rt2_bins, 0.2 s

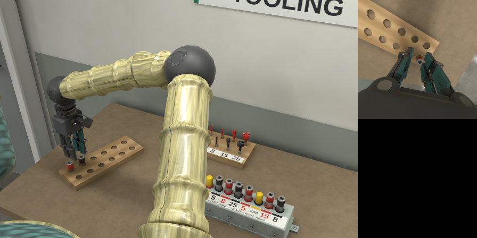R 796 62 111, -1 -1 -100, -78 62 0, 29. Base. Camera -268 -241 942, 83 -4 -56, -5 -100 -2

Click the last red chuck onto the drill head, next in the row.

0 135 150 119 128 128 127 189 128 128 128
